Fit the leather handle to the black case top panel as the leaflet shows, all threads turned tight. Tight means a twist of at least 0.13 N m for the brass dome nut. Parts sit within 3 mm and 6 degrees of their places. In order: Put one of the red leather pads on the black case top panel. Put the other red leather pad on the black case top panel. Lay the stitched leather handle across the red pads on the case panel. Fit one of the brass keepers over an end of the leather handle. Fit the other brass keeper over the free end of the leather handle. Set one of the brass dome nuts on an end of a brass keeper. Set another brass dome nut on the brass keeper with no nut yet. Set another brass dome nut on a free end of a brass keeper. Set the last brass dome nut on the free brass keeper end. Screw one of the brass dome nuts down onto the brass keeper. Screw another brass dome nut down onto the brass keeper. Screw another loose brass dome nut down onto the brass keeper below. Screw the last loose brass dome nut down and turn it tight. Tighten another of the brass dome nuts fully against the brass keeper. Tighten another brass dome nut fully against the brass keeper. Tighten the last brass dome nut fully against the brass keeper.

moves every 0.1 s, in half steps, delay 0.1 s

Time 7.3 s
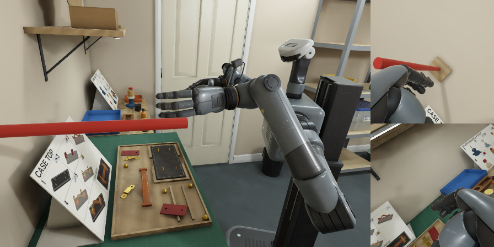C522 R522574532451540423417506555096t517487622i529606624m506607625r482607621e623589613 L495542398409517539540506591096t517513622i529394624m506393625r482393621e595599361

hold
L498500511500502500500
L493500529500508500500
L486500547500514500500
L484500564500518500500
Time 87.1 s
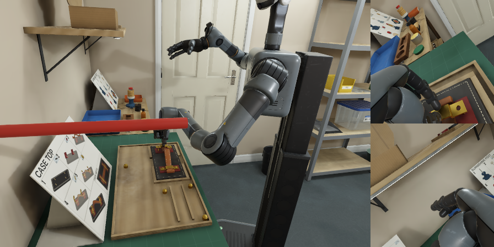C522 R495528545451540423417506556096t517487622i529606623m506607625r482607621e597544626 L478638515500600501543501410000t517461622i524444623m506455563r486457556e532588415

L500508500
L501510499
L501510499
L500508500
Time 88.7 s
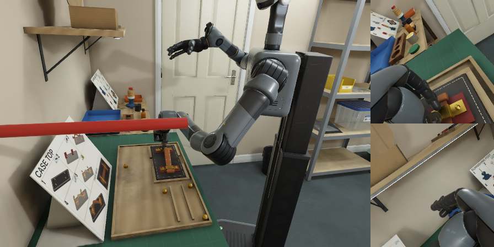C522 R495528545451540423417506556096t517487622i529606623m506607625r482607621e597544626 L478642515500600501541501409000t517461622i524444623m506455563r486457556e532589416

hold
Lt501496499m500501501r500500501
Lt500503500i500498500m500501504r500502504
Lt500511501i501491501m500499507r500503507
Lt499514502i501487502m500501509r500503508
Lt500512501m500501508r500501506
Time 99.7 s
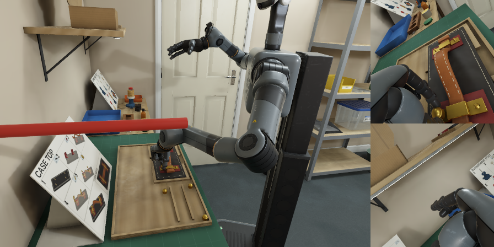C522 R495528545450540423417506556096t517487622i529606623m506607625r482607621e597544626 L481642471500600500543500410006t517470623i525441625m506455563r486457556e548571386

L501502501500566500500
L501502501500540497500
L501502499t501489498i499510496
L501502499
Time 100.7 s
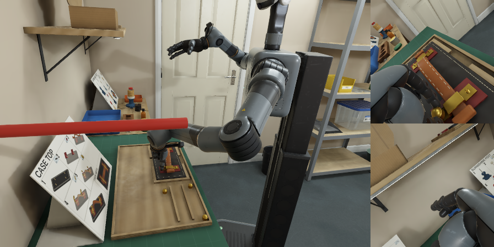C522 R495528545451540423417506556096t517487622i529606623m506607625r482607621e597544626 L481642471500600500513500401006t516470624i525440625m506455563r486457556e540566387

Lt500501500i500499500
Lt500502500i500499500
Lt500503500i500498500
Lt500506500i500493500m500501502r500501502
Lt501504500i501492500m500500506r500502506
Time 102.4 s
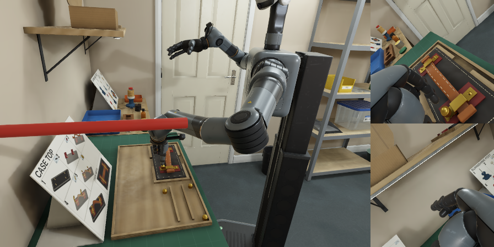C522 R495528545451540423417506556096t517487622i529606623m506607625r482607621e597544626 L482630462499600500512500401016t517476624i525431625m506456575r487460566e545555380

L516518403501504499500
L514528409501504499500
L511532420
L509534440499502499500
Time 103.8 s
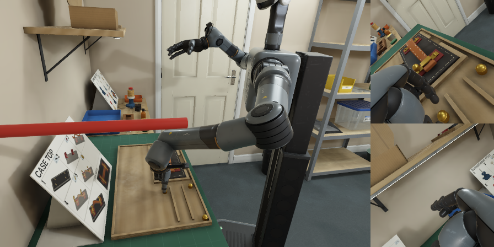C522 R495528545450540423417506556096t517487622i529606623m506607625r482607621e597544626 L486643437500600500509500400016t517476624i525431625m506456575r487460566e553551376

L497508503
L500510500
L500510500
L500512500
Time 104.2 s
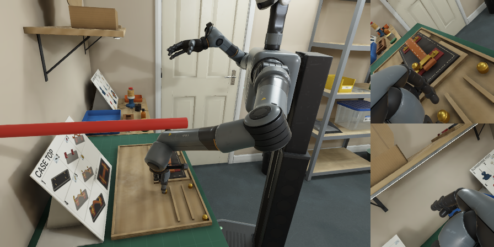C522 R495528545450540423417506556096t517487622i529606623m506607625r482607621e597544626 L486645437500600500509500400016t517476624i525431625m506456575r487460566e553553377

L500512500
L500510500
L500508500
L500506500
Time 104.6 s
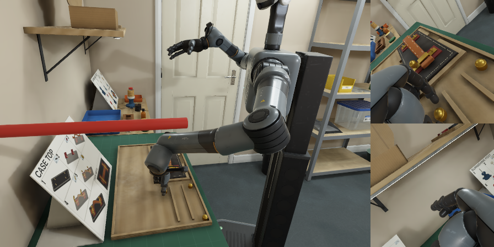C522 R495528545451540423417506556096t517487622i529606623m506607625r482607621e597544626 L486647437500600500509500400016t517476624i525431625m506456575r487460566e552555377

L500504500
L500504500
L500506500
L500506500
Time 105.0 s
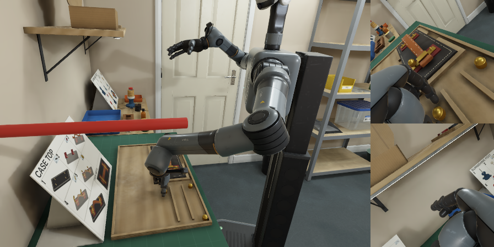C522 R495528545450540423417506556096t517487622i529606623m506607625r482607621e597544626 L485648437500600500509500400016t517476624i525431625m506456575r487460566e552556378

L501500499
Lt500499500
hold
hold
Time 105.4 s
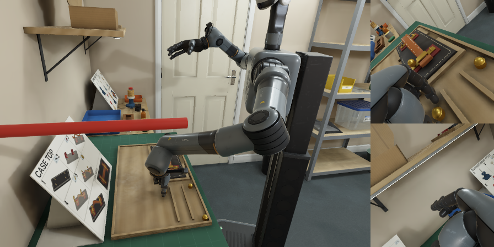C522 R495528545451540423417506556096t517487622i529606623m506607625r482607621e597544626 L486648437500600500509500400016t517476624i525432625m506456575r487460566e552555377

hold
hold
Lt500495500i500505500
L499500499
Lt500495500i500506500
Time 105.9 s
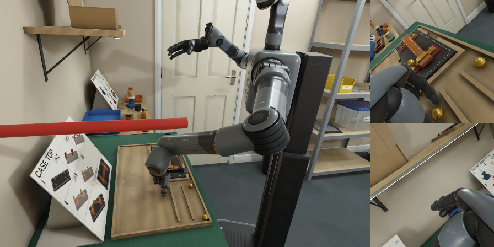C522 R495528545450540423417506556096t517487622i529606624m506607625r482607621e597544626 L486648437500600500509500400011t517472624i525434625m506456575r487460566e552555377

Lt500496500i500506500
Lt500496500i500506500
Lt500496500i500507499
Lt500498499i500505498
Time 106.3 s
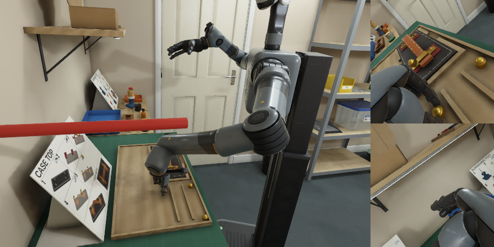C522 R495528545450540423417506556096t517487622i529606623m506607625r482607621e597544626 L485648437500600500509500400006t517469624i525438626m506456575r487460566e552555378

Lt501494498i500507497m500500499r500500499
L501502499t501490497i499510496m500500497r500500497
Lt502489497i499510497
L500502500m500500497r500500497
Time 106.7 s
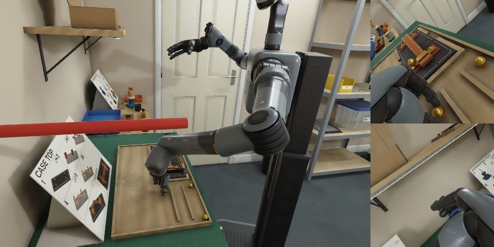C522 R495528545451540423417506556096t517487622i529606623m506607625r482607621e597544626 L486648437500600500509500400005t516469623i525440625m506456572r487460564e552555377

Lm500500497r500500497
Lm500500497r500500497
Lm500500497r500500497
hold
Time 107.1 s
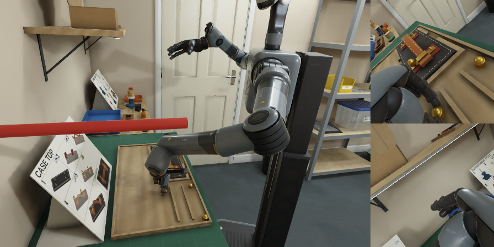C522 R495528545451540423417506556096t517487622i529606623m506607625r482607621e597544626 L486648437500600500509500400004t516469623i525440625m506456568r487460560e552556378

Lm500500497r500499497
hold
Lm500500497
Lr500499499
hold
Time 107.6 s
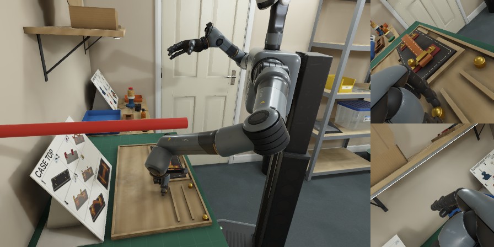C522 R495528545450540423417506556096t517487622i529606623m506607625r482607621e597544626 L486648437500600500509500400004t516469623i525440625m506456564r487458557e552556378

Lm500499499r500499499
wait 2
L500486500
L500470503
L499450507500498500500
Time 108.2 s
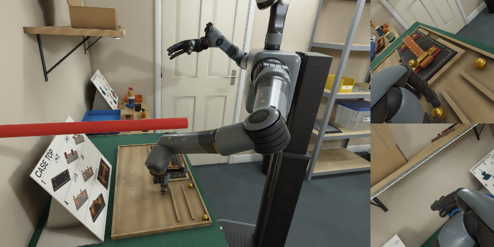C522 R495528545451540423417506556096t517487622i529606623m506607625r482607621e597544626 L485645437500600500509500400005t516468623i525440625m506455564r486458557e553553377

L501434517500494500500
L500428547500486500500
L500434574500478500500
L499456598500476500500
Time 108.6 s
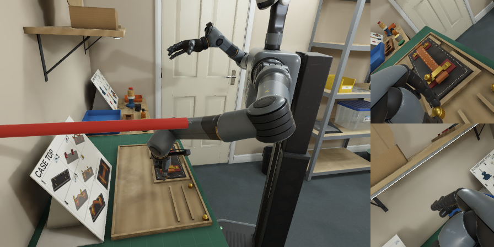C522 R495528545450540423417506556096t517487622i529606623m506607625r482607621e597544626 L486630446500600500519500402005t516468623i525440625m506455564r486458557e552545375

L499478616500476500500t504490497r500499500
L498490623501476501500
L498494623501474501500
L500494623500474500500
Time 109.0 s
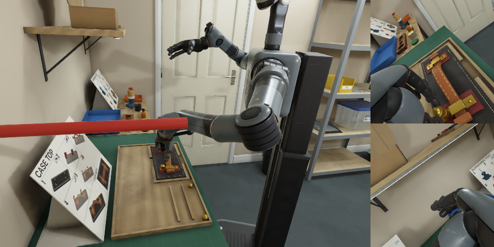C522 R495528545450540423417506556096t517487622i529606623m506607625r482607621e597544626 L485627472500600500537500407005t517468623i525439625m506455564r486457556e546559381

L500494623499474501500
L500496623500474503500
L500498620500476503500
L500510615500476503500
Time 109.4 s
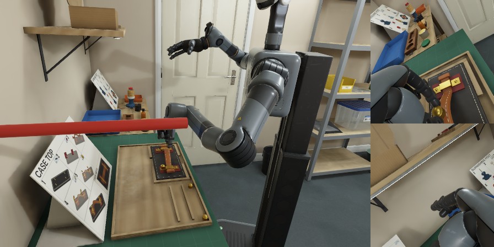C522 R495528545450540423417506556096t517487622i529606624m506607625r482607621e597543626 L485626499500600500554500416005t517468623i525439625m506455564r486457556e538580398

L500526603500478500500
L501544572500486500500
L503556541499492501500
L501552517
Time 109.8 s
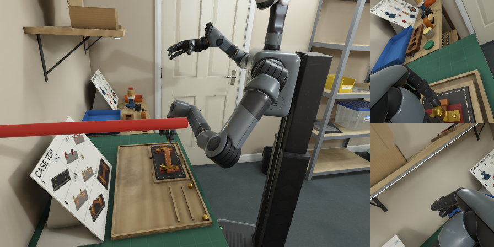C522 R495528546450540423417506556096t517487622i529606623m506607625r482607621e597543626 L485634516500600499563499423005t517468623i525439625m506455564r486457556e536591415

L500538503
L501520499
hold
hold
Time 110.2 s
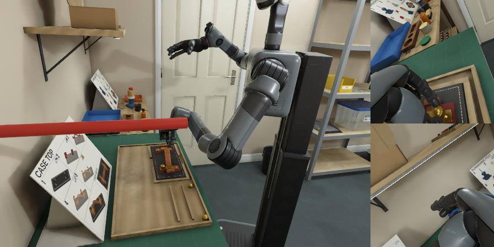C522 R495528545451540423417506556096t517487622i529606623m506607625r482607621e597544626 L485639516500600499564499423005t517468623i525439625m506455564r486457556e537592416

hold
L501502499
L501504499503498500500
L503504500
L501506501
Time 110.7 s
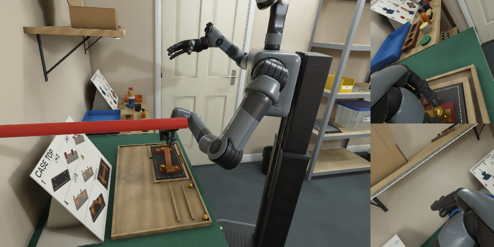C522 R495528545451540423417506556096t517487622i529606623m506607625r482607621e597544626 L485640516500600500564500424005t517468623i525439625m506455564r486457556e538593416

L500506500
L500506500
L500506500
L500504500
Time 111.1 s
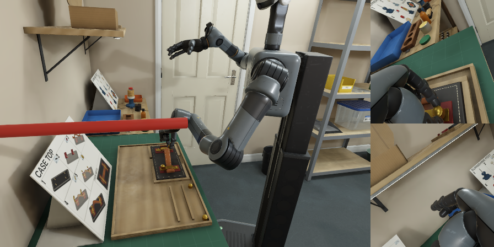C522 R495528545451540423417506556096t517487622i529606623m506607625r482607621e597544626 L485641516500600500564500423005t517468623i525439625m506455564r486457556e539593416

L500504500
L500506500
L500506500
L501506499
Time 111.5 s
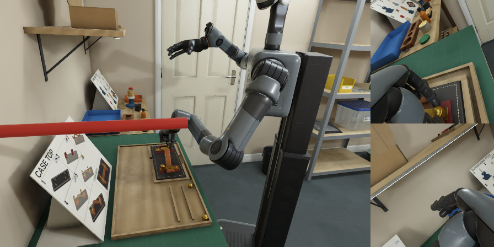C522 R495528545451540423417506556096t517487622i529606623m506607625r482607621e597544626 L485642516500600501564501423005t517469623i525440625m506455564r486457556e539593416

L500500500
hold
L500500500
hold
hold
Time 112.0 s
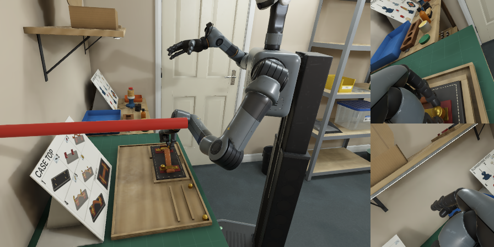C522 R495528545451540423417506556096t517487622i529606623m506607625r482607621e597544626 L485642516500600500564500423005t517469623i525440625m506455564r486457556e539593416

hold
L501502501500514500500
L501502501499544499500
L500502500499566499500
L500504500501572499500
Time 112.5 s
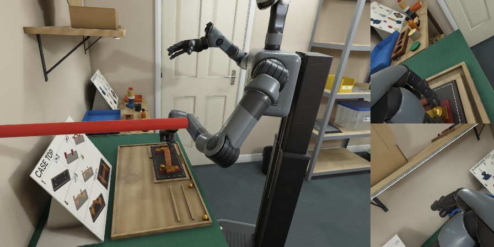C522 R495528545450540423417506556096t517487622i529606623m506607625r482607621e597544626 L485642517500600500540500408005t517468623i525439625m506455564r486457556e531586413

L500502500501558499500
L500502500500530500500
Lt501490498
hold
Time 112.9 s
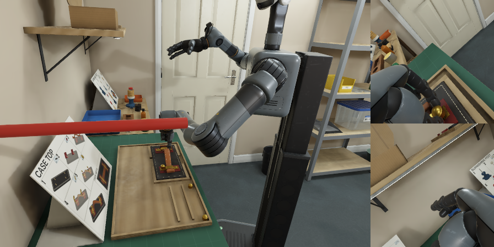C522 R495528545450540423417506556096t517487622i529606623m506607625r482607621e597544626 L485642517499600500514501401005t517469623i525439625m506455564r486457556e524579413

hold
L500500500t502495498i500506498
L499502499t501500500i500501500
L500502497t501501500i500499500
Lt500502500i500498500
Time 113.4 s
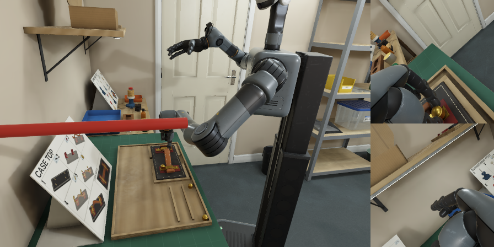C522 R495528545450540423417506556096t517487622i529606623m506607625r482607621e597544626 L485642517500600500514501401006t517469623i525439625m506455564r486457556e524579413

Lt500502500i500498500
Lt500503500i500498500
Lt500505500i500494499m500501504r500501503
Lm500501507r500501505
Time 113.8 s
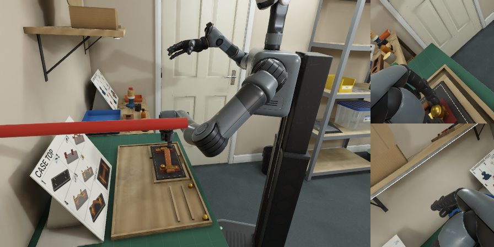C522 R495528545451540423417506556096t517487622i529606623m506607625r482607621e597544626 L485642517500600500514500401010t517472623i525435625m506455564r486457557e524579413

Li500497500m500501507r500501505
Lm500500506r500501505
L500498500m500500504r500501505
L500496500m500500503r500501504
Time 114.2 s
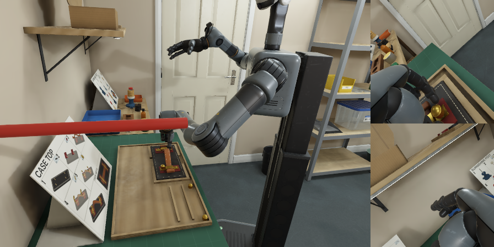C522 R495528545451540423417506556096t517487622i529606623m506607625r482607621e597544626 L485642517500600500514500401015t517475623i525431625m506456572r487459563e524579413

L500490500
L500484500
L500480500
L500480500
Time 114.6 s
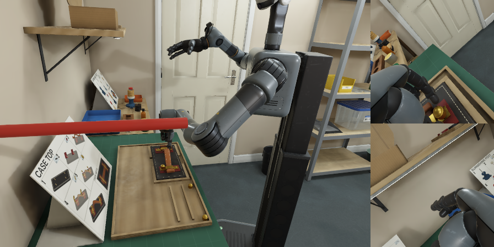C522 R495528545451540423417506556096t517487622i529606623m506607625r482607621e597544626 L485640517499600500514500401015t516475623i525432625m506456574r487459566e524578412

L500484500
L500492500
L500498500
hold
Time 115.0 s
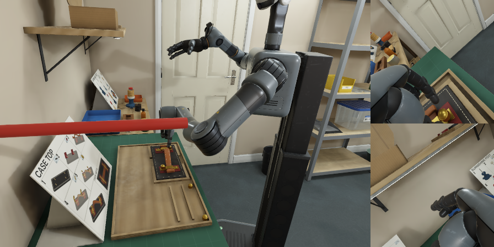C522 R495528545451540423417506556096t517487622i529606623m506607625r482607621e597544626 L485637517499600500514500401015t516475623i525432625m506456574r487459566e523578412

hold
Le507510504
L501498501e525536512
Le543556521
L501500501e549560529
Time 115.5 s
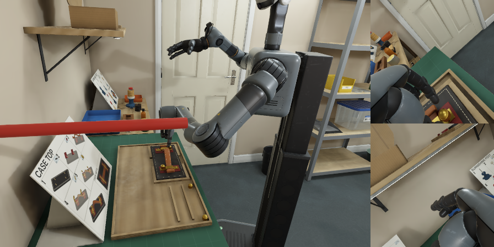C522 R495528545451540423417506556096t517487622i529606623m506607625r482607621e597544626 L485637517500600500514500401015t517475623i525432625m506456574r487459566e529584414

Le551558536
L499500501500502500500e552556540
Le548548542
L500500500
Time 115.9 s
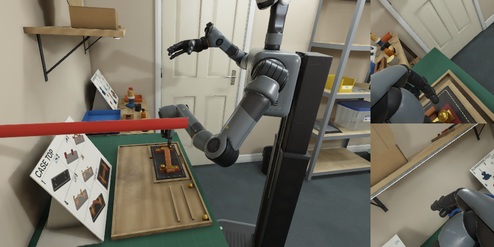C522 R495528545451540423417506556096t517487622i529606623m506607625r482607621e597544626 L485637517500600501513501401015t517475623i525432625m506456574r487459566e540596422

hold
hold
L501484496
L504470490
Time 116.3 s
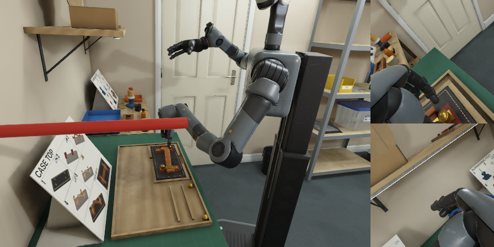C522 R495528545451540423417506556096t517487622i529606623m506607625r482607621e597544626 L485637517500600500513500401015t517475623i525432625m506456574r487459566e540597423

L513468471
L521470448e527496459
L530478421e544494440
L537488401499502499500e557486424
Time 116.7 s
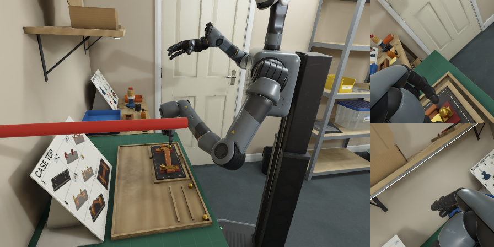C522 R495528546451540423417506556096t517487622i529606623m506607625r482607621e597544626 L488629509499600501513501401015t517475623i525432625m506456574r487459566e546595413

L541496391500504497500
L541500388
L542502387499502499500
L544500388499502499500
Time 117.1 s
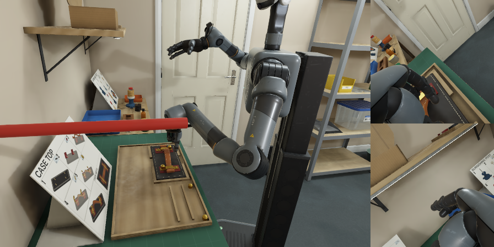C522 R495528545451540423417506556096t517487622i529606623m506607625r482607621e597544626 L497629484500600501512501401015t517475623i525432625m506456574r487459566e562588395

L544500388499504499500e584448439
L541504388e586446449
L538516394500502497500e578448460
L535532407500502497500e568460476
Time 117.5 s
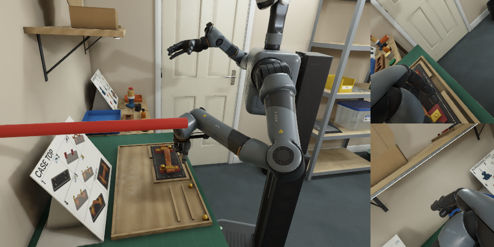C522 R495528545451540423417506556096t517487622i529606623m506607625r482607621e597544626 L507629460499600500510500400015t517475623i525432625m506456574r487459566e580577384

L524546433
L514556461
L505548483
L501534493
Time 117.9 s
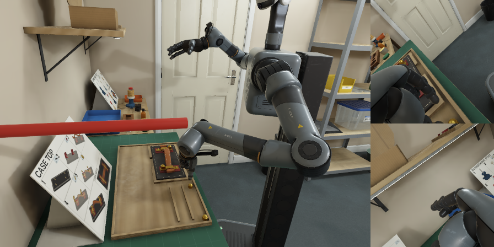C522 R495528545451540423417506556096t517487622i529606623m506607625r482607621e597544626 L512639447500600500509500400015t517475623i525432625m506456574r487459566e587575383

L501518499
hold
hold
hold
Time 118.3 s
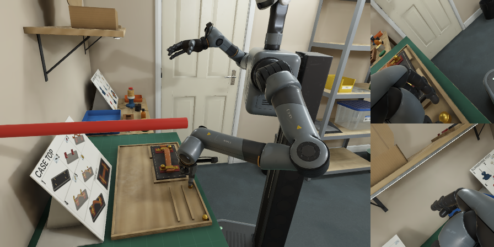C522 R495528545450540423417506556096t517487622i529606623m506607625r482607621e597544626 L512643447501600500509500400015t517475623i525432625m506456574r487459566e587575383

L499502499500502500500
L500504497
L500506497
L501506499
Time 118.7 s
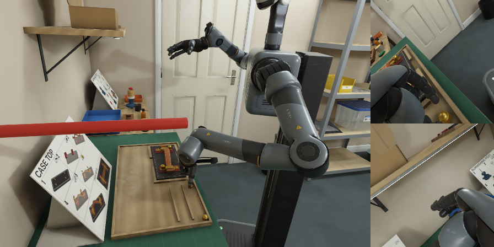C522 R495528545450540423417506556096t517487622i529606623m506607625r482607621e597544626 L512643446501600500508500400015t517475623i525432625m506456574r487459566e587575383

L500508500501500501500
L500508500
L500508500
L500508500
